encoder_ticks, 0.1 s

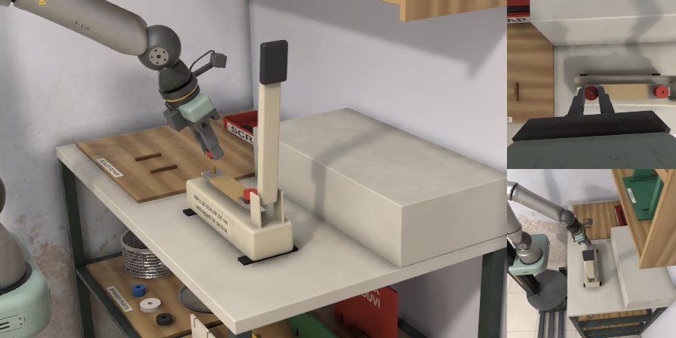R joints -13 -4 -28 124 11 38 -28, 459 -92 129, 40 4 -91, 8 -100 0, 24. Torso joints 392. Base. Camera -122 -1436 645, 41 84 -36, 89 -46 -4
1903,2003,1724,3459,2170,2475,1729,24,392,0,0,2048

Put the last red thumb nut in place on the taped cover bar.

1902,2004,1725,3463,2171,2470,1729,14,392,0,0,2048
